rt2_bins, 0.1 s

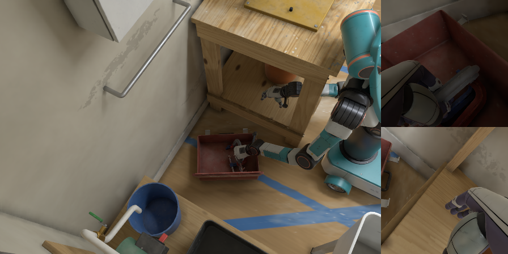R 520 -1 294, 0 0 -100, 100 0 0, 93, tips 15 -10 122, 21 103 119, 4 105 123, -13 105 119, -28 101 98. L 564 275 84, 1 -25 -97, -85 -52 12, 0, tips 16 -51 118, 23 -55 121, 5 -38 117, -8 -29 62, -18 -31 56. Camera 235 950 2009, 32 -31 -89, -85 -52 -12

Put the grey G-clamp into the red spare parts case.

0 128 128 128 128 128 128 0 128 128 128 128 128 128 128 128 128 128 128 128 128 128 128 127 128 126 128 128 128 255 126 133 133 129 123 131 128 126 130 128 128 128 128 128 128
